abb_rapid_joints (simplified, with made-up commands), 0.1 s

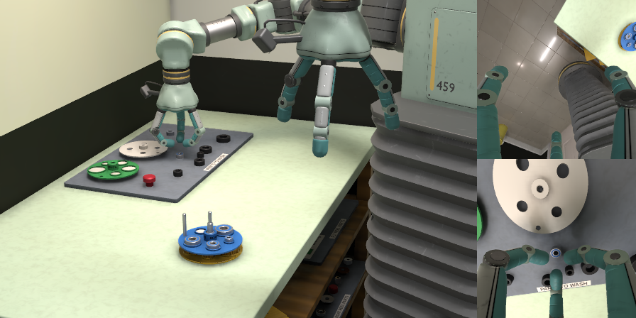R joints 103 113 -112 95 -126 97 -30, 182 -673 839, 0 0 -100, -96 27 0, 23, tips 0 -20 132, 17 10 132, -17 9 132. L joints 118 14 -99 78 -102 115 -66, 517 44 1122, 0 0 -100, 0 -100 0, 142, tips 0 82 147, 71 -41 147, -71 -41 147. Torso joints 338. Base. Camera 1269 656 1430, -65 -68 -34, -72 69 -1
T_ROB_R: MoveAbsJ [103.1,113.4,-111.7,95.3,-125.8,96.9,-30.3], v10, fine, tool0;
T_ROB_R: g_MoveTo 23.3;
T_ROB_R: Set_thumb [0.0,-19.8,132.0];
T_ROB_R: Set_index [17.2,9.7,132.4];
T_ROB_R: Set_middle [-16.9,9.5,132.1];
T_ROB_L: MoveAbsJ [117.9,14.4,-99.2,77.9,-101.5,115.1,-65.9], v10, fine, tool0;
T_ROB_L: g_MoveTo 142.1;
T_ROB_L: Set_thumb [0.0,82.0,146.6];
T_ROB_L: Set_index [71.1,-41.0,146.5];
T_ROB_L: Set_middle [-71.1,-41.0,146.5];
Set_torso [338.3];
Set_base [0.0,0.0,0.0];

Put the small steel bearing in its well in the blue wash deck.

T_ROB_R: MoveAbsJ [103.5,113.3,-112.7,95.1,-125.7,96.2,-30.0], v40, fine, tool0;
T_ROB_R: Set_thumb [0.0,-19.6,132.0];
T_ROB_R: Set_index [17.5,9.6,132.3];
T_ROB_R: Set_middle [-16.4,9.1,132.0];
Set_base [-0.1,-0.1,0.0];
